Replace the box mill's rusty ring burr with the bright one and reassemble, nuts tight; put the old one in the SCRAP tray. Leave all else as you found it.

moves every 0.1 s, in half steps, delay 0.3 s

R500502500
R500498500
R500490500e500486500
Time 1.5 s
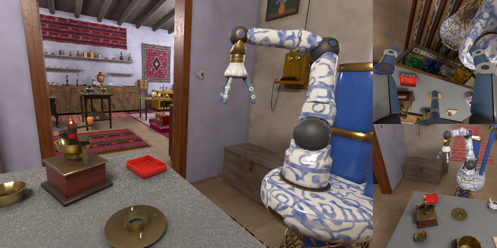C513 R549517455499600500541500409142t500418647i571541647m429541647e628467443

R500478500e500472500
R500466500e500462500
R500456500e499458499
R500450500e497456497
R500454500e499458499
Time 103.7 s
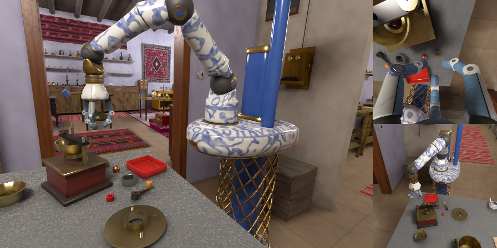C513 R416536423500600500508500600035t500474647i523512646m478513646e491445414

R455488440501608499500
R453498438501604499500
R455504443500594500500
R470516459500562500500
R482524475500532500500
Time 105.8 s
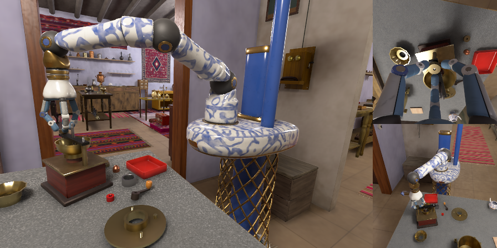C513 R400538402500600500599500517028t500479647i519511646m481511646e481467405

hold
R500502500500494500500i499500500m502499499
R500502500500482500500t500506498i493496496m510495496
R501502499500446500500t500510496i489494494m514492494
R500502500499410501500t500508497i491494495m511494495
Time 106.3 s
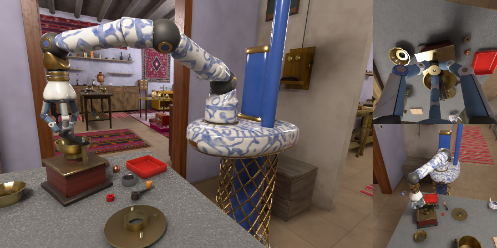C513 R400538402500600500598500519025t500479646i515509647m481511647e481467405

R500502500497392500500t500509496i489493494m513494494
R500502500497390500500t500510496i487491493m515494493e496490510
R501502499499388501500t500512495i485490492m517493492
R501500499499388501500t500513494i483489490m519492490
R501500499499388501500t500515493i481488488m520491489
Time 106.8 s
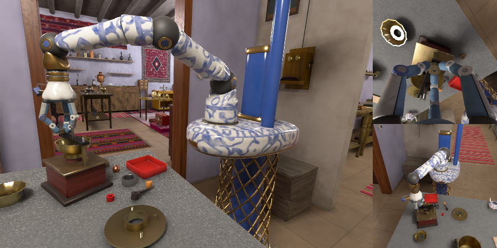C513 R400538402500600500556500583021t500481646i515509646m483508646e480465408

R501502499499388501500
R503500500497388500500
R503500500497388500500t500514493i482488488
R503500500497388500500
R503500500499390501500e498488514
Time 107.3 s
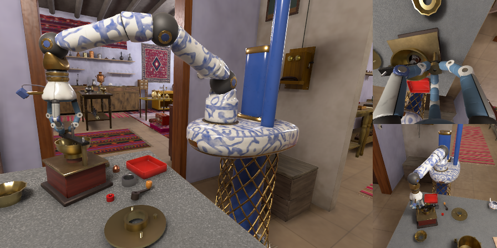C513 R400538401500600500456500590020t500482646i515509646m484509646e479460412

R503500500499390501500
R504500501497388500500
R503500503497388500500
R503500503497390500500
R504500501499390501500
